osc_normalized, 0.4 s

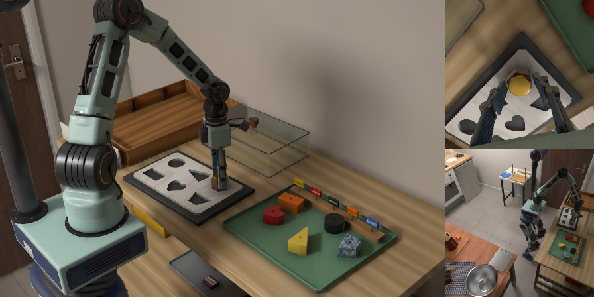R 461 68 58, 0 0 -100, -44 -90 0, 58. Base. Camera -410 -1037 947, 55 68 -49, 76 -65 -5

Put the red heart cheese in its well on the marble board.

[0.000, -0.007, 0.112, 0.000, 0.000, 0.000, 0.15, 0.000, 0.000, 0.000]
